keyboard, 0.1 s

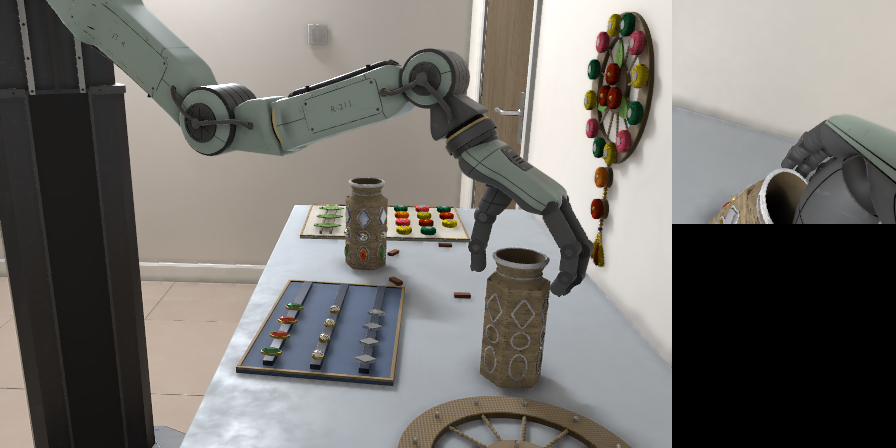R 236 279 746, -1 100 0, 85 1 -53, 92, tips 19 1 149, 27 112 150, 5 114 150, -16 111 145. Camera 431, 0 29 96, 100 -1 0

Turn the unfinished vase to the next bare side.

> f6 x6 thumb 0 1 0
